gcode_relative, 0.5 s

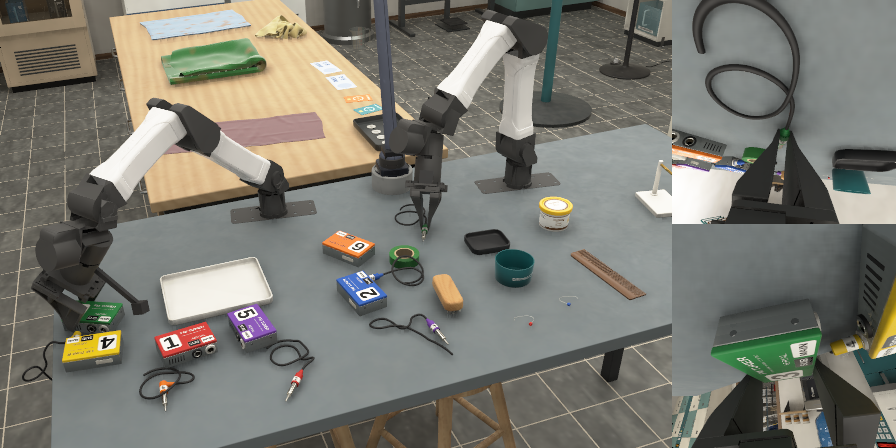R 393 -694 14, -18 -55 -82, 95 -31 0, 60. L 222 22 14, 49 -19 -85, 35 94 -1, 11. Camera 1529 -363 831, -85 12 -51, 17 99 -4

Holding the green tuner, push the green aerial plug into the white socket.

T1 G91 G1 X-7.0 Y20.8 Z40.7 A2.7 B-0.9 C3.5 S49.6
T2 G91 G1 X1.4 Y1.1 Z54.1 A0.4 B0.3 C-0.7 S1.4
